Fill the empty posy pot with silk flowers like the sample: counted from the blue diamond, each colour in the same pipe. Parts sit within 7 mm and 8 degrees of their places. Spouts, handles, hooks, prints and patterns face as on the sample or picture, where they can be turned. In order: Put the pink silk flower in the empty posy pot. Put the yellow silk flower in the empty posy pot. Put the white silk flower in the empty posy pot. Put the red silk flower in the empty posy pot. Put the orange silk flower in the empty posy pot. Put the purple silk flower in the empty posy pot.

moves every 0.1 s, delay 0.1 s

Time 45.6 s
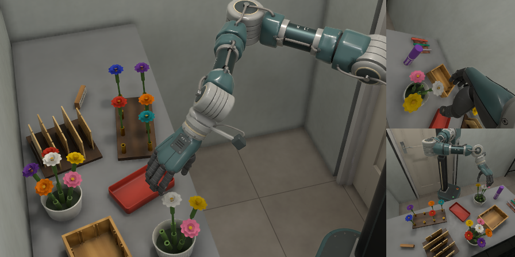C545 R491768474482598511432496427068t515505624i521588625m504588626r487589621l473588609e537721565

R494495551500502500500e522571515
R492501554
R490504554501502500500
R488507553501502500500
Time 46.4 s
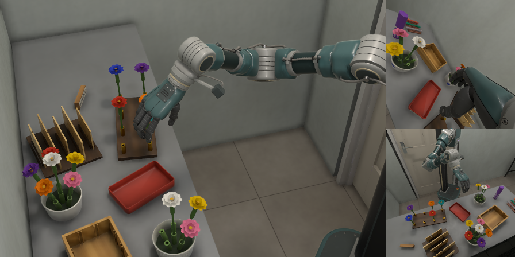C545 R480770517484598510429496429068t515505624i521588625m504588626r487589621l473591609e555765576

R479510547500502500500e508503508
R478510546
R476509545
R474509543500502500500
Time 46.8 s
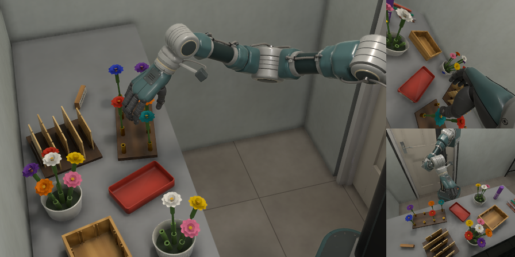C545 R471774538484598510428495431068t515505624i521588625m504588626r487589621l473591609e559768579

R473510542
R472511542
R472513539500501501500
R474513534500502501500
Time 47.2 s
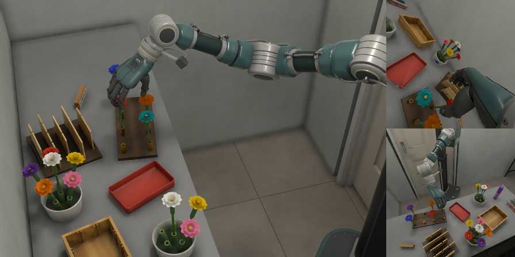C545 R458779556485598510427495432068t515505624i521588625m504588626r487589621l473591609e556765579

R478513527
R485512518
R492510510
R497505504
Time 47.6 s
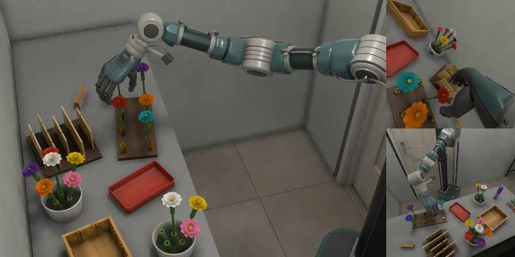C545 R449786567485598510426495433068t515505624i521588625m504588626r487589621l473591609e552760577

hold
hold
R502499499500501500500
hold
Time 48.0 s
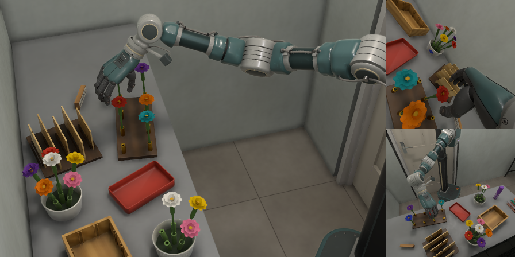C545 R449786567485598510426495433068t515505624i521588625m504588626r487589621l473591609e551759577

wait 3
R502499499
hold
hold
R502513499t500502500i500499500m500498500r500498500l500497501
R502526499t500508500i500493500m500493500r500492500l500491501
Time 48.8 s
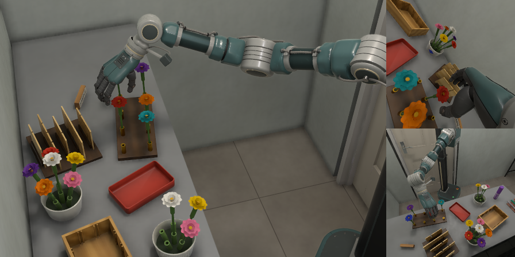C545 R449787567485598510425495434068t515505624i521588625m504588626r487589621l473591609e551759577

R502529499t500512500i500488500m500488500r500487500l500487500
R501524499t500512500i500488500m500488500r500488500l500489500
R502517499t500511500i500488500m500487500r500488500l500490499
R502511500t500510500i500488500m500487500r500488500l500489500
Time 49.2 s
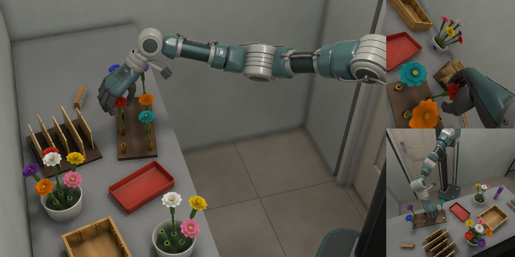C545 R449799567485598510425495434044t515517624i521576626m504576626r487576621l473577609e553763576

R502507500t500509500i500487500m500487500r500488500l500488500
R502504500t500510500i500487500m500488500r500489500l500488500
Rt500510500i500494500m500494500r500495500l500495500
Rt500505500m500498499r500495500l500496500
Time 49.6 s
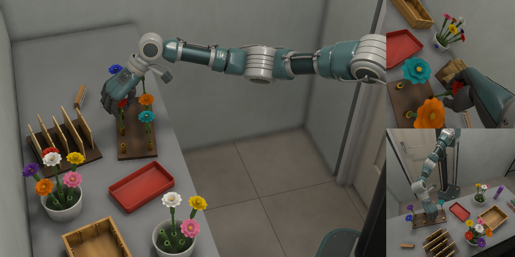C545 R449802567485598510425495434017t515528625i521561626m504560626r487562621l473563609e553765575

Rt500504499i500496499m500497499l500498500
Rt500501500i500498500m500498500r500498500
R501499499t500501500m500499500r500499500
Rt500506499i500498499m500499499
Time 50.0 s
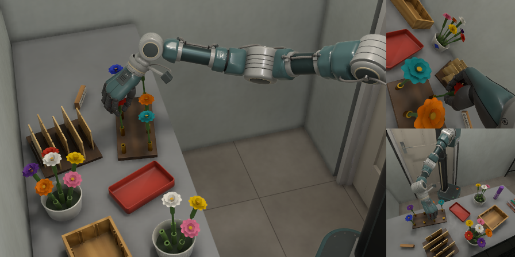C545 R449802567485598510425495434010t515533624i521558625m504558626r487559621l472560609e553765575

R502498499t501511497i500495498m500497499
R502494500t500508498r500494500l500495500
R502490500t500503499i500498500m500497499l500494500
R502483499t499501500i500501501m500497499
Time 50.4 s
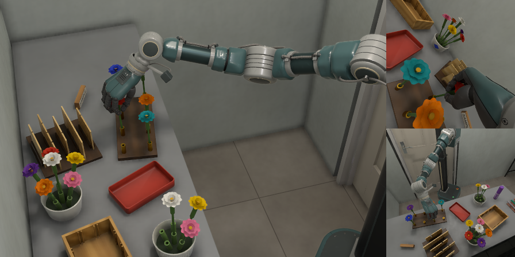C545 R449800567485598510425495434004t516537623i521554624m504558626r487556622l472558609e553765575

R502479499t499500500i500502501m500498499e496488503
R502475499501499500500i500501500
R502472499t499502500m501497499r500498500l500499500
R502474499500500500500i500499500
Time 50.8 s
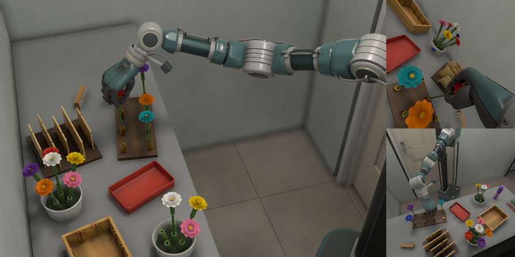C545 R449791567485598511426496433006t516536624i521555625m504558625r487552621l472554609e553761577

R501480499t499502500
R501488499t499501499m500498499
hold
Ri500501500
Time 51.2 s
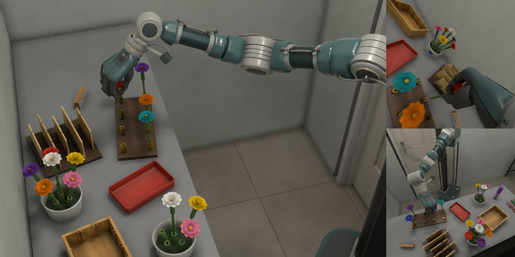C545 R449784567485598510425496434006t515535624i521555625m504558626r487551621l472553609e551758577

R502500500t499501500
hold
Rt500502500
R504496495i500499500
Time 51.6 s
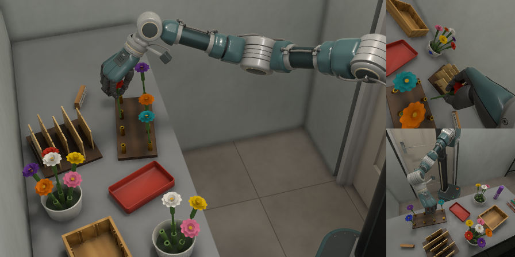C545 R449784567485598511425496434007t515535624i521556625m504557625r487551621l472553609e551758577

R508491487499500500500
R513489476497501500500
R518491465495502500500t500501500
R521494457494502500500
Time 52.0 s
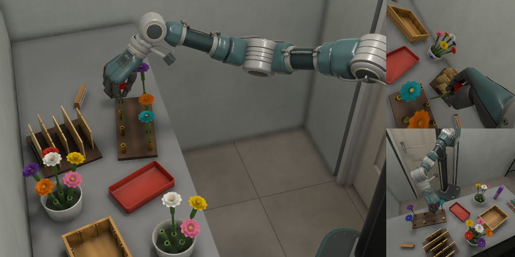C545 R452781559485599508425494435006t515535624i521555625m504557625r487551621l472553609e553760578

R522496454494501499500i500501500
R523497453494501499500
R523499452494502500500e507513498
R523500452494502500500
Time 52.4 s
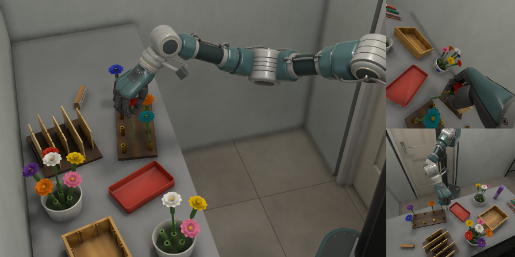C545 R462780539486599500423489437007t515535625i521556625m504557625r487551621l472553609e556768576

R523500453494502499500
R523501453493502499500
R523501453494502500500
R523502453494501500500
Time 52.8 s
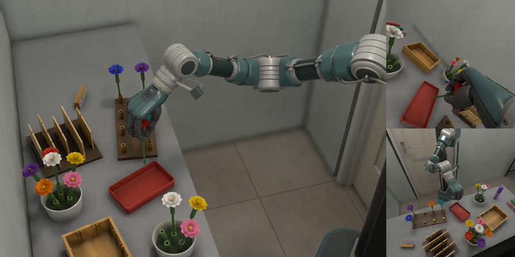C545 R471780518486599491421484441007t515535625i521556625m504557625r487551621l472553609e559773574

R523503453494501499500t500501500
R521505455494502499500
R519506459494502500500
R516507468495501500500
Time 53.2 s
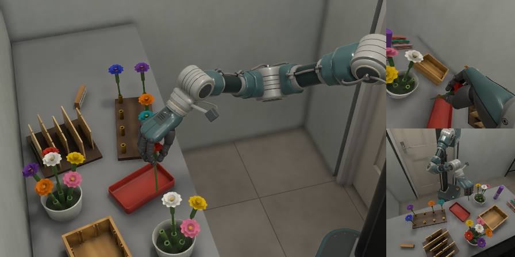C545 R480782497486598484419480445007t515535625i521556625m504557625r487551621l472553609e559778569

R511509478
R506508488499500500500
R503503495499500500500
hold
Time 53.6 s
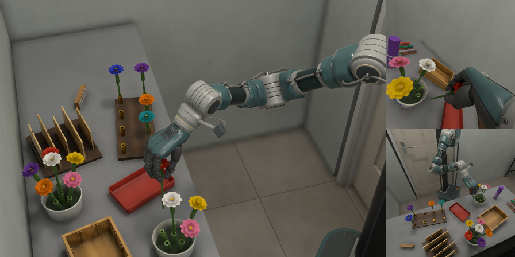C545 R484785489487597480419478446007t515535625i521556625m504557625r487551621l472553609e560781566

hold
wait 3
R501499502
hold
hold
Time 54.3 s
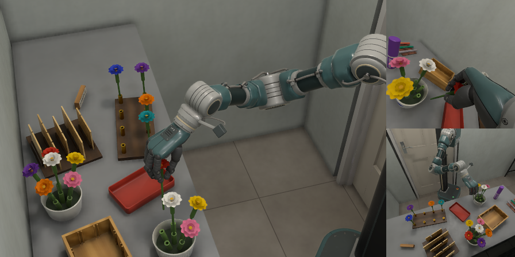C545 R484785489487597480419478446007t515535625i521556625m504557625r487551621l472553609e560781566

hold
R507498494
R513498489
R517497486
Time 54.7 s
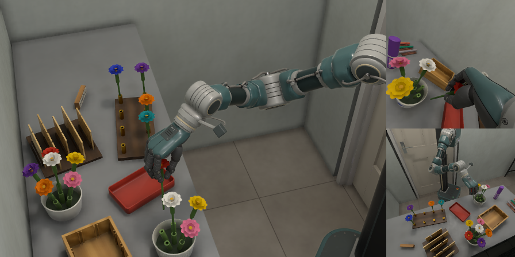C545 R485785488487597480419478446007t515535625i521556625m504557625r487551621l472553609e560781566

R518498485
R515499487499500501500
R510501490
R504504495
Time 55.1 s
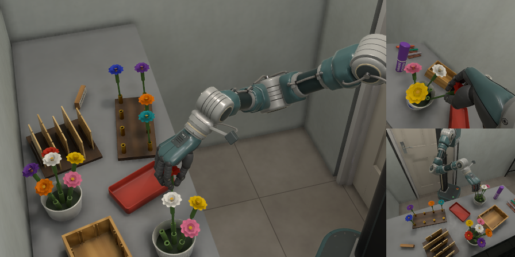C545 R491785482486597479419477446007t515535625i521556625m504557625r487551621l472553609e561783564

R499506498
R497506499
R498506499
R498506500
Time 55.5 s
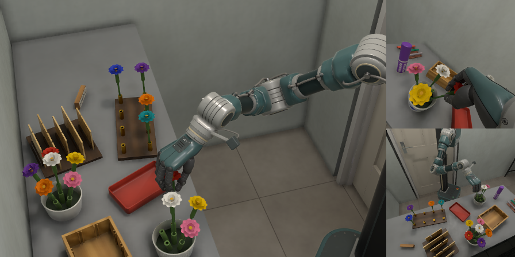C545 R491787480486597479419476446007t515535625i521556625m504557625r487551621l472553609e561784563

R498505500
R498504500
R499505500t499501499m500499500
R501505499
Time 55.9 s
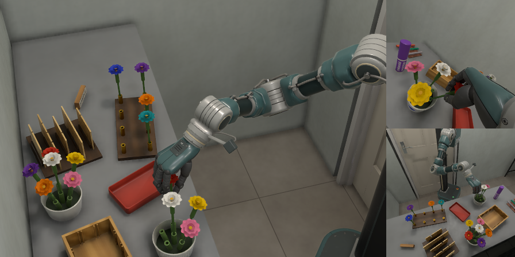C545 R490790480486597479419477446007t516534625i521556625m504557625r487551621l472553609e562784562

R502505498
hold
R502500500t500503500i500499500
Rt500504499
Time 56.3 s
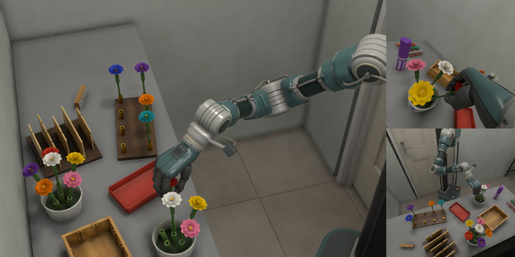C545 R490792479486597479419477446007t515534624i521556625m504557626r487551622l472553609e563785562

hold
Rt499502499
R502503499500501500500
R502507498
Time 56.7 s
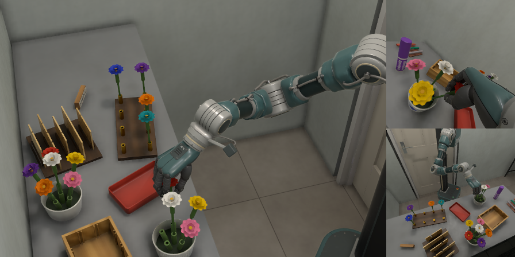C545 R490792479486597479419477446006t515535624i521555625m504557626r487551622l472553609e563785562

R502510497i500501500
R502512496t500501500
R502510497
R501507498t500502500
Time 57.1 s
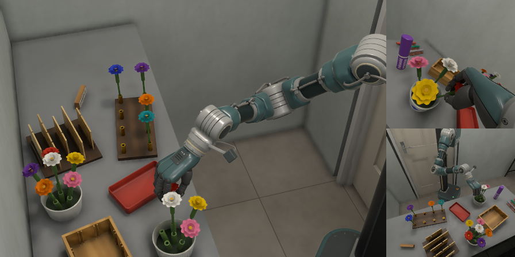C545 R490797478486597479418477447007t515534624i521556625m504557626r487551622l472553609e564787561

Rt499503499i500499500
R501501500
Rt499502499
Rt499501500
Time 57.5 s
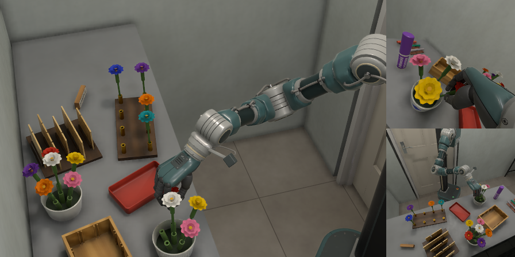C545 R490799477486597479418477447006t515535624i521556625m504557626r487551621l472553609e565788561

hold
Rt500501500
Rt500501500
R502498501t500500499i500501500m500501500r500501500l500501500
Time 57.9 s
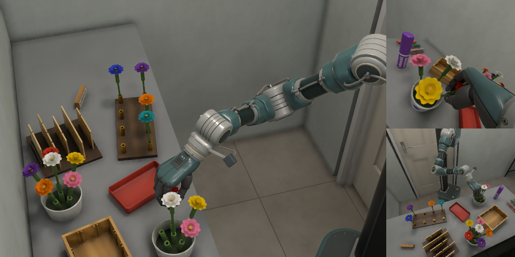C545 R490799477486597479418477447006t515535624i521555625m504557626r487551621l472553609e565788561

R502497501t500499500i500502500m500502500r500502500l500502500
R501496501t500498500i500503500m500503500r500503500l500503500
R501494502t500497500i500503500m500503500r500503500l500503500
R501491503t500494500i500507500m500507500r500507500l500507500
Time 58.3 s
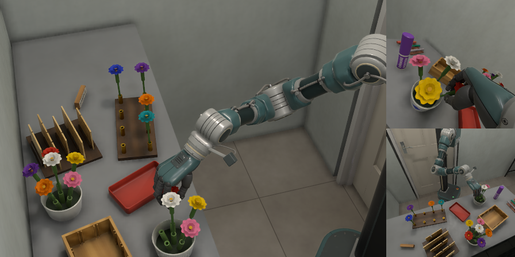C545 R490798478486597479418477447010t515533624i521557625m504559626r487553621l472556609e565787561

R501488504t500489500i500512500m500511500r500517500l499515500
R501486504t500485500i500517500m500515499r500522500l500518500
R501484505t500482500i500519500m500516499r501517500l500522500
R501482507t500481500i500519500m500518500r501516500l500521500
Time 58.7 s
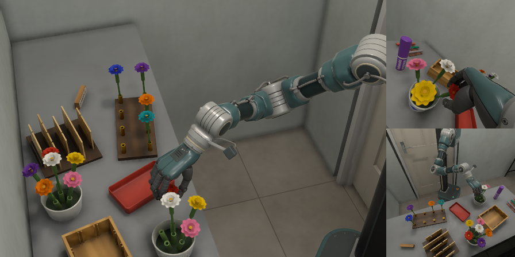C545 R490793479486597479418477447036t515521624i521572625m504573625r487572622l472572609e563786562

R499482514501500500500t500487500i500514500r500515500l501512500
R496484524502500500500
R493485535503499500500m500503500l501502499
R492487543505499500500
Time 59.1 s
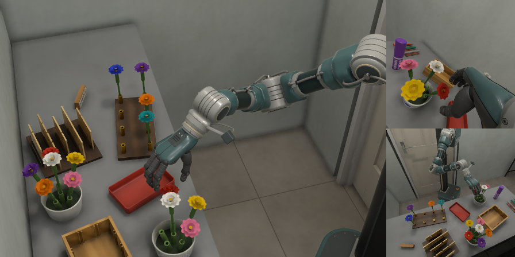C545 R488786487486597481418478447067t515505624i521588625m504588625r487588622l473585610e562783565

R491489547506500500500
R490491548506500500500
R489492548505500500500
R489492549505500500500
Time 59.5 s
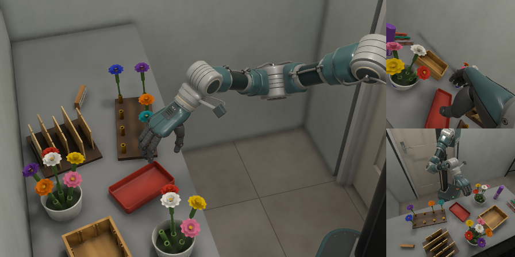C545 R483781508486598489419482444068t515505624i521589625m504588625r487589622l473587610e563779573

R489493549506500500500
R489493549506500500500
R490494549506500500500
R490495548506500500500
